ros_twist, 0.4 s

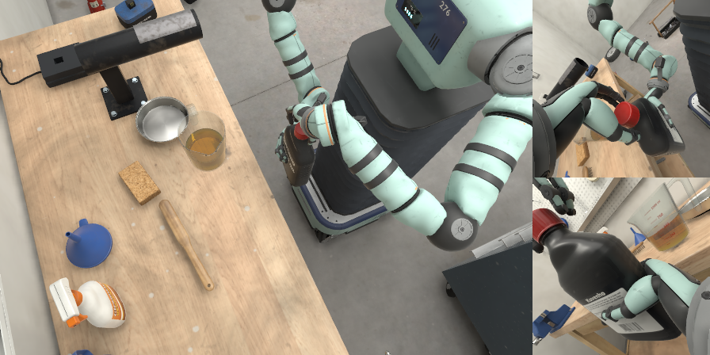R 387 72 943, 21 98 0, 98 -21 -2, 51, tips 11 4 105, 18 66 105, 4 67 105. L 384 69 1076, 0 4 -100, -9 99 4, 57, tips 13 -5 104, 18 -74 105, 3 -74 105. Camera 664 433 1875, -18 -33 -93, -91 41 3

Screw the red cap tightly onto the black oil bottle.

right_twist: {linear: {x: 0.000, y: -0.001, z: 0.000}, angular: {x: 0.00, y: 0.00, z: 0.00}}
right_gripper: {position: 0.036}
right_thumb: {thumb_x: 0.000, thumb_y: 0.000, thumb_z: 0.000}
right_index: {index_x: 0.000, index_y: 0.000, index_z: 0.000}
right_middle: {middle_x: 0.000, middle_y: 0.000, middle_z: 0.000}
left_twist: {linear: {x: -0.003, y: -0.001, z: 0.001}, angular: {x: 0.00, y: -0.06, z: 1.93}}
left_gripper: {position: 0.057}
left_thumb: {thumb_x: 0.000, thumb_y: 0.000, thumb_z: 0.000}
left_index: {index_x: 0.000, index_y: 0.000, index_z: 0.000}
left_middle: {middle_x: 0.000, middle_y: 0.000, middle_z: 0.000}
